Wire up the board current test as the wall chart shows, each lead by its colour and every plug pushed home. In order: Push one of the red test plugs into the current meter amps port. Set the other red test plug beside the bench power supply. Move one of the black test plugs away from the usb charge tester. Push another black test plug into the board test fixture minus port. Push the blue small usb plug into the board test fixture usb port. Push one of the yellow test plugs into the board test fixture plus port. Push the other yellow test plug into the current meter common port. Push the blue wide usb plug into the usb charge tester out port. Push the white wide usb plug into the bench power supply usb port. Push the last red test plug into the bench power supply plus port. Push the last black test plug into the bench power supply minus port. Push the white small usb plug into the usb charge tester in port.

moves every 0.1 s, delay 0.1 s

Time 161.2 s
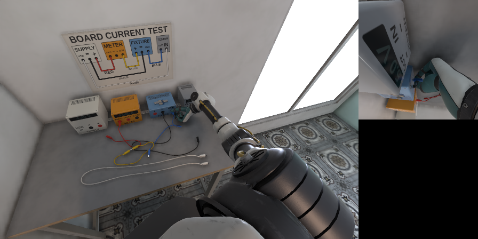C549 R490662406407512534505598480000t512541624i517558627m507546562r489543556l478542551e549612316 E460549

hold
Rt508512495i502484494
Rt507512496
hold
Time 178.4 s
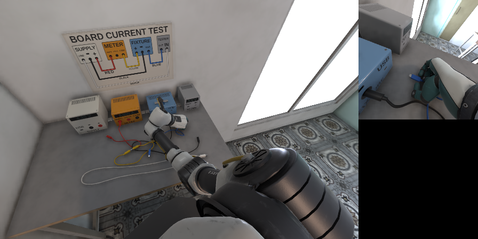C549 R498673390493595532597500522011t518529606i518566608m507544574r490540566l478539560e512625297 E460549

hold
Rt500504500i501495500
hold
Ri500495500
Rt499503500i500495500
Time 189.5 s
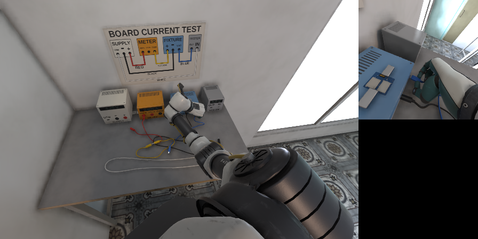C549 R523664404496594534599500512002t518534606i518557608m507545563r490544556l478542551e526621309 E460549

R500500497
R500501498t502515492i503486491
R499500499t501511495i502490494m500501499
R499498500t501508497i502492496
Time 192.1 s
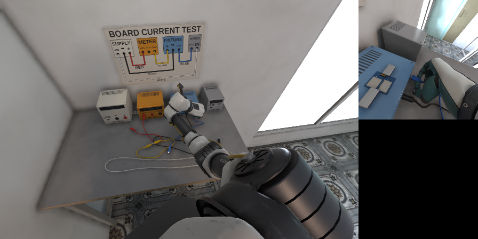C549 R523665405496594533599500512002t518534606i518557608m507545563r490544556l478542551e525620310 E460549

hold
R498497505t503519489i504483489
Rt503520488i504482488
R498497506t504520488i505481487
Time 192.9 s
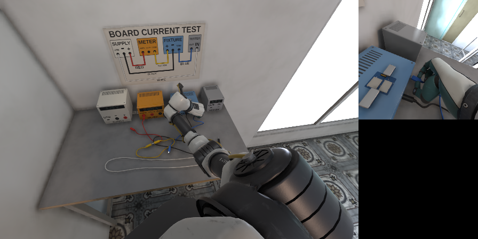C549 R522664406496594533599500512002t517534606i518557608m507545563r490544556l478542551e525620310 E460549

R499498503
R499498500t504519489i504482488
R500498498500499500500i504483488
R500498496t503518490i503483489
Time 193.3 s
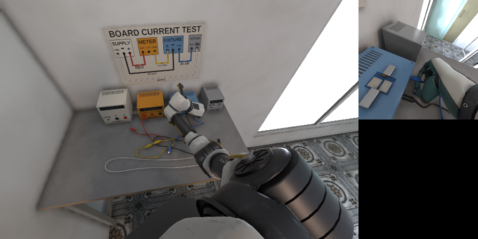C549 R523664405496594534599500512002t518534606i518557608m507545563r490544556l478542551e525620309 E460549

R500499497
Rt502516491i503485491
R499499500t502511494i502489493m500501499
R498499501t501508496i501492495r500500499l500500499
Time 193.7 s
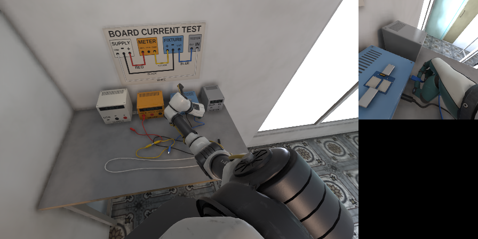C549 R523664404496594533599500513002t519534607i519557608m507545563r490544556l478542551e526621308 E460549

R498498503i500491495
R497498504t502510495i499489493
Rt503512494i501488493l500500501
Rt503514493i502486492m500499501r500500501
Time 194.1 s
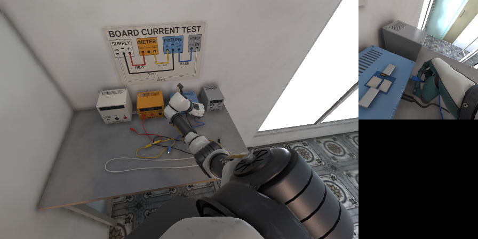C549 R523665405496594533599500512002t518534606i521557608m507546562r490543555l478542550e525620309 E460549

Rt503515492i500484490
Rt504517491i502483489
Ri504484489l501500500
hold
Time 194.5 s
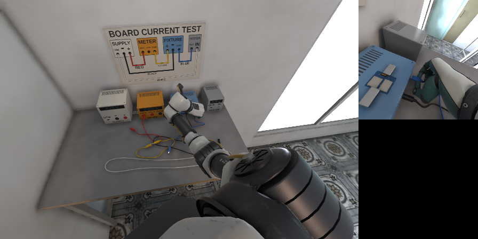C549 R522665405496594533599500513002t517534606i518557608m507545563r490543556l478542551e525620309 E460549

hold
hold
R500498500
R501498498
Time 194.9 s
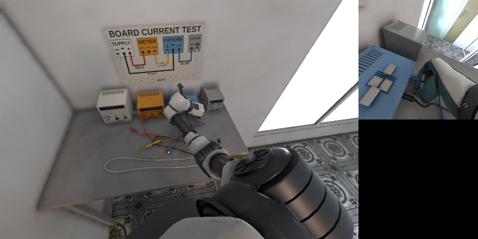C549 R522665405496594533599500513002t518534606i518557608m507545563r490543556l478542551e525620309 E460549

R502498496
R503498496
R502498497t502515492i503486491
Rt501510495i502490494m500501499r500500499
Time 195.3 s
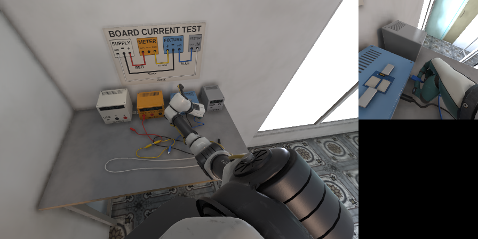C549 R523665404496594533599500513002t519534606i518557608m507545563r490543556l478542551e527621308 E460549

Rt501507497i501492496
hold
hold
Rt501508496
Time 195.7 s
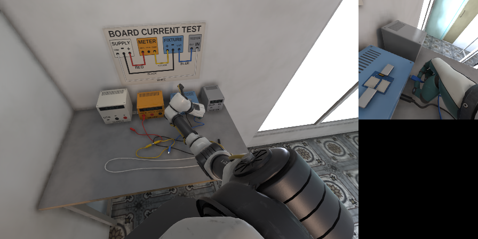C549 R523664404496594533599500513003t519534606i518557608m507546562r490543555l478542551e527621308 E460549

hold
R500498498
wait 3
R499497499500498500500
R498496499500496500500t500506497i501494496m500499501
R499497500t500505498i501494497
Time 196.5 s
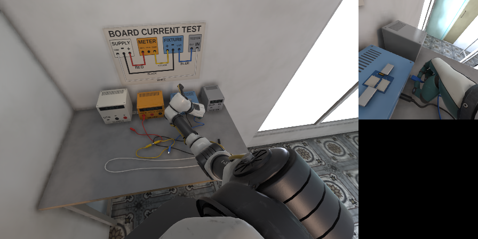C549 R523664403495594533599500515003t519534606i518557608m507546562r490543555l478542551e527621307 E460549

R499498501i501495497
R499498502t500504498i501495498
R499498502r500500501
R499498502i501496498
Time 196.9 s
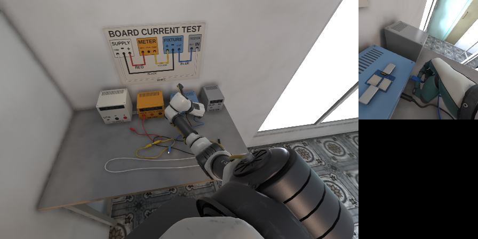C549 R523664404495594533599500516002t518534606i518557608m507545563r490543555l478542551e527621308 E460549

Rt501505498i501495497
Ri501494497
Rt501506497i501493496
Rt501507497r499500499
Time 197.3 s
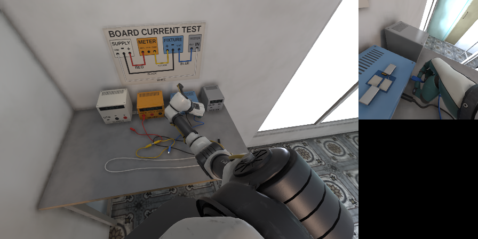C549 R522664405495594533599500516002t518534606i518557608m507545563r490543556l478542551e527621308 E460549

Ri502492496
Rt502508497
Rt502513493i503487492m500500501r500500501l500500501
R499499501t503520488i504481487
hold
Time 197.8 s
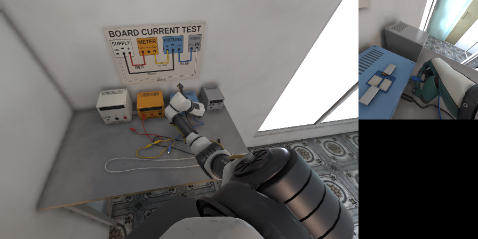C549 R523664405495594533599500516002t518534606i519557608m507545563r490543556l478542551e527621308 E460549

R499499502t503521488m500500499r500500499l501500500
R498499504
R498499505
R498498506
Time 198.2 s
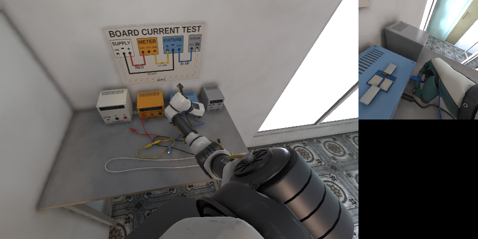C549 R522664405495594533599500516002t518534606i518557608m507545563r490543556l478542551e526621309 E460549

R497497506501499500500
R497497507
hold
hold
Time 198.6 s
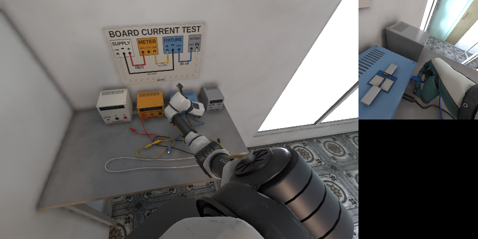C549 R522664406495594533599500517002t517534606i518557608m507545563r490543556l478542551e526620310 E460549

hold
hold
hold
hold
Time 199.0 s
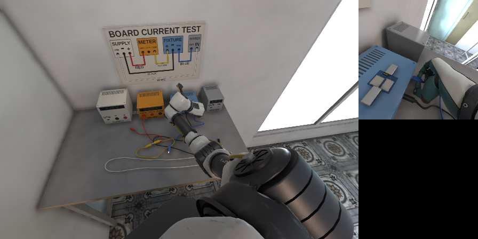C549 R522664406495594533599500517002t516535606i518557608m507545563r490543556l478542551e526620310 E460549

hold
hold
hold
hold
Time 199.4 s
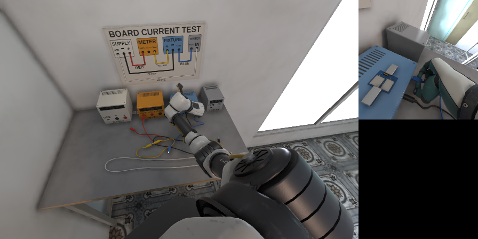C549 R522664406495594533599500517002t516535606i518557608m507545563r490543556l478542551e526620310 E460549

hold
hold
R497497506
R496497507
R496497508
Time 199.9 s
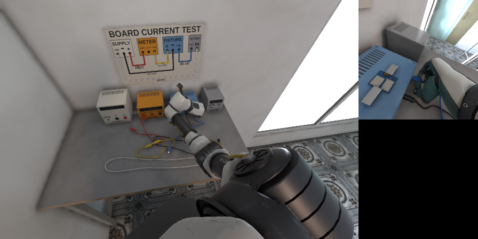C549 R522664407495594533599500517002t516535606i518557608m507545563r490543556l478542551e525620310 E460549

R496497509
R496497509
R495497509
hold
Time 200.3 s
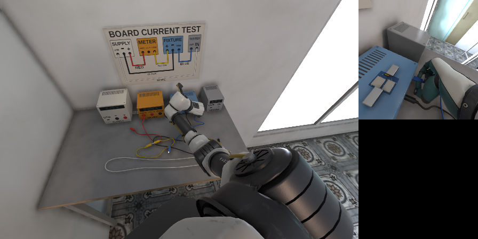C549 R522664408495594533599500517002t515535606i518558608m507545563r490543556l478542551e525620311 E460549

hold
hold
R496497502t505518489i504482488
R497498498t502509496i502491495
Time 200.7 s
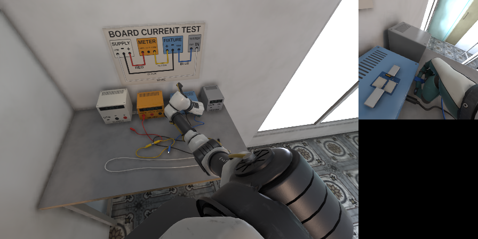C549 R522665408495594533599499517001t515535606i518558608m507545563r490543556l478542551e524619311 E460549

R497499495t500499500i499500500
R497499492t500497500i500502500
R498499493t499495500i499504500
R499499495t500493501i499507499m500499504r500499502l500499502
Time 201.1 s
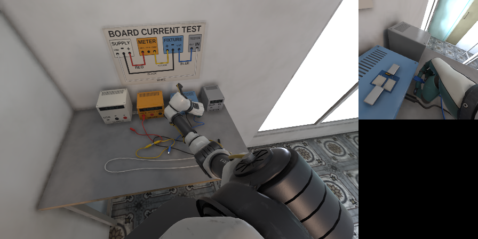C549 R522665406494594534599500517004t515533606i518559609m507545563r490543556l478542551e526621308 E460549

R501499494t501493502i499507499m500499506r500498506l500499503
R503499491t503493501i500503499m499500507r500499504l500499503
R504499489t503495500m499500506r500497504l501499505
R503498489t502496499m500500505r500498504
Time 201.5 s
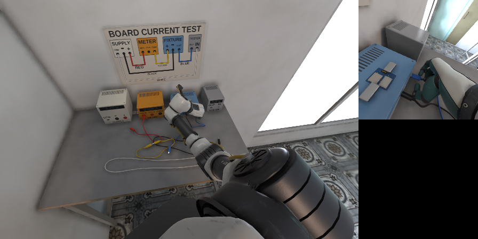C549 R522665404494594534599500517013t516527607i517567608m507544568r490541561l478541554e527622307 E460549

R502498493t501499500i500499500m500500504l501499504
Rt500504500
Rr500501502
Rl500500501
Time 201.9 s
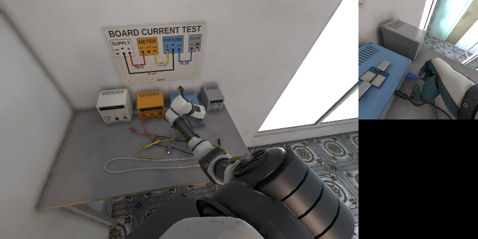C549 R523665401494594534599500517015t518525607i518565608m506544574r490539564l479539559e530623305 E460549

hold
Rt500503500i501495500
Rt500503500
Rt500503500i501495500
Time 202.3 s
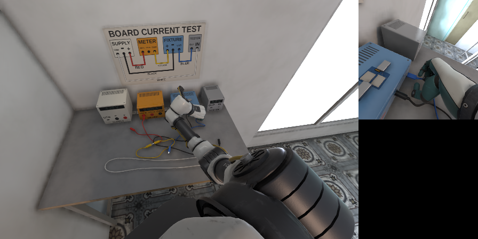C549 R523665401494594534599500517009t518530607i518563608m506544574r490540566l479539560e530623305 E460549

Rt499503500i500495500
Rt500503500i500495500
Rt500503500i500495500
Rt500503500i501495500
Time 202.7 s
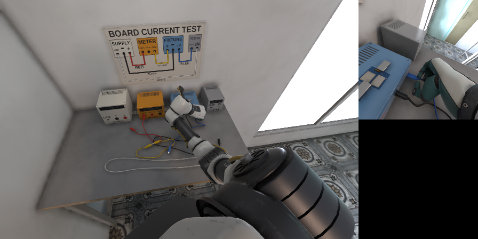C549 R523665401494594534599500517002t518533607i518557608m506544574r490540566l479539560e529623305 E460549

Rt500503500i501495500
Rt500503499i501495499
Rt500503500i500495499
Rt500500499i500498499
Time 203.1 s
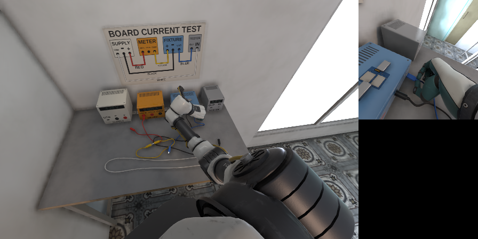C549 R523665401494594534599500517000t518536607i519553608m506544574r490540566l479539560e529623305 E460549

R499498501t500505497i501494497m500500499r500500499l500500499
R498498503t501509495i502490494m500500497r500500497l501500497
R498498505t501511494i502489493
R497498506m500500497r500500497
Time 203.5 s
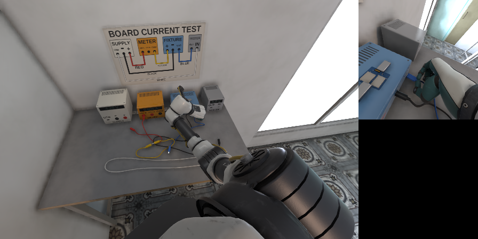C549 R523665401495594533599500517000t517536606i519552609m506544572r490540564l479539558e529623305 E460549

R496497507m500500497r500500497l501500498
R495496508m500500497l500500498
R494496509m500500497r500500497l500500498
R494496510m500500497r500500497l500500498
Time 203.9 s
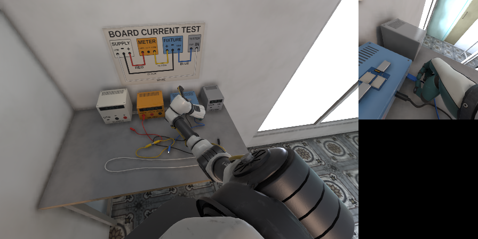C549 R523665403495594533599499516000t517537606i519552609m506544568r490540561l479539555e528622307 E460549

R493496511
R494496510m500500497r500501498l500501498
hold
hold
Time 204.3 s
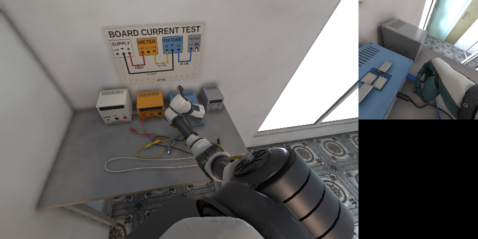C549 R523666404495594533599499516000t517537606i519553609m506544565r490540558l479540553e526622308 E460549

Rm500501498r500501499l500501499
R494496508t502509495i502489493m500501499
R495496504t502503497i501497496m500500503r500500502l501500502
R497496501t501496500i499507499m500499504r500499506l500499504
R498497498t501491502i499512499m500500507l501498507
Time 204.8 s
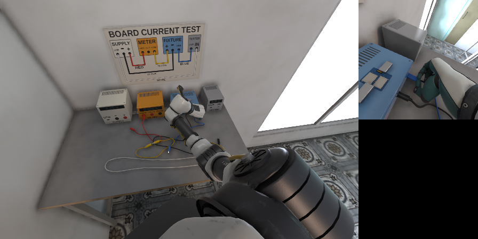C549 R523665403495594533599500516000t517538605i519554608m506544565r490541558l479541553e527622308 E460549

R499497497t500489503i498512500m500500505l500499505
Rt500494501i498509500m500500503r500500502l500499504
R500492496i499502500m500499505r500500502
R500479494500499500500l500500501
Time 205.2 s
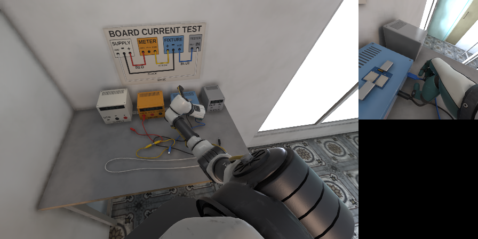C549 R523665402495594534599500517012t517528607i517567607m506544571r490540564l479539559e529623305 E460549

R497472489500495500500m500500503r500500502
R490477484500485500500i500499500
R484487480500476500500
R480497479499471500500
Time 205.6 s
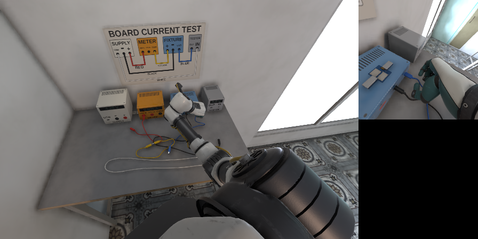C549 R520656397490594533595500530011t517528607i517566607m506543574r490540566l478539560e533624302 E460549

R479501479500470500500
R478503479500470500500
R478503479500469500500
R477503479500468500500
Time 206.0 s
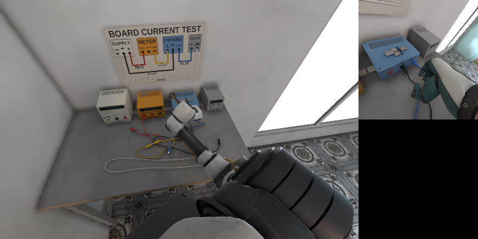C549 R511657389478594525574500567011t518528607i517566607m506543574r490540566l478539560e541628292 E460549

R477503480500469500500
R477503480500469500500
R477503480500469500500
R476503480500469500500
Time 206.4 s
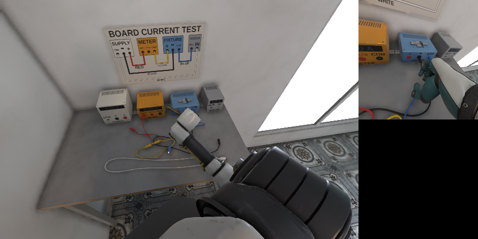C549 R501659380470595513538499593011t517528607i517565607m506543574r490540566l478539560e549630285 E460549

R476504480499469500500
R476504480499469500500
R476503480500470500500
R477503481500471501500
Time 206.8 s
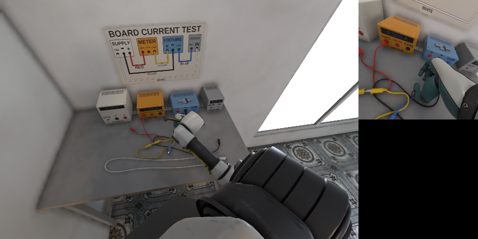C549 R491661372468595499495500600011t517528607i517565607m506543574r490540566l478539560e553629282 E460549

R479502484500474501500
R484501488499480500500
R489500492499487500500
hold
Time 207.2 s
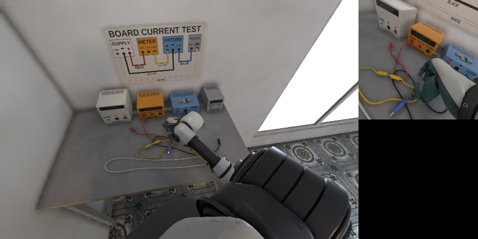C549 R484662365470595488463500593011t517528607i517565607m506543574r490540566l478539560e554628283 E460549

R498500498500498500500
hold
hold
hold
R490502496500499500500
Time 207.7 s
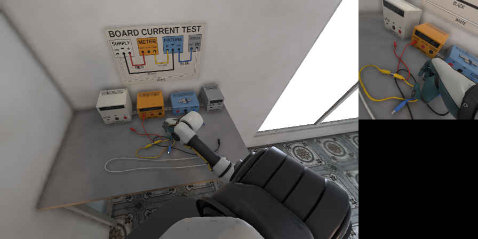C549 R483663365471595487459500591011t517528607i517565607m506543574r490540566l478539560e554628284 E460549

R481505491500498500500
R473508488500497500500
R472509487500497500500
R477507489500498500500
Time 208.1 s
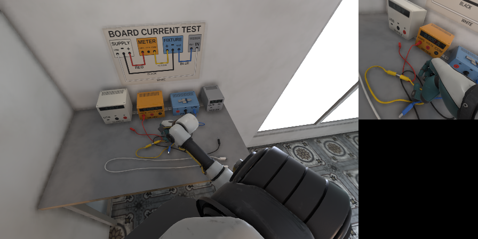C549 R477665362471595486457500590011t517528607i517565607m506543574r490540566l478539560e546631280 E460549

R484504492500498500500
R492502496
hold
hold
